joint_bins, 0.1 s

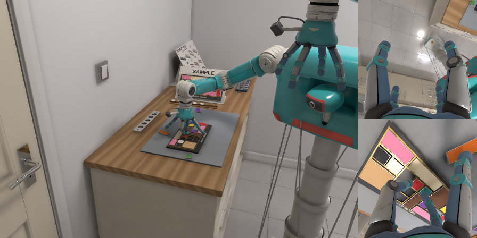R joints -15 56 13 111 -121 98 -22, 270 -543 49, 0 0 -100, -88 -47 0, 27, tips 0 -20 123, 92 0 112, 0 20 123, -93 0 112. L joints 123 29 -80 52 -60 109 -37, 481 58 501, 0 0 -100, 0 -100 0, 126, tips 0 73 123, 73 0 123, 0 -73 123, -73 0 123. Torso joints 547. Base. Camera 1136 318 695, -62 -65 -43, -73 69 2

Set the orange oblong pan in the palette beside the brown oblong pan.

131 130 130 121 130 128 129 63 128 128 128 129 128 128 128 128 128 128 128 128 128 128 128 128 128 128 128 255 128 128 128 128 128 128 128 128 128 128 128 128 128 128 128 128
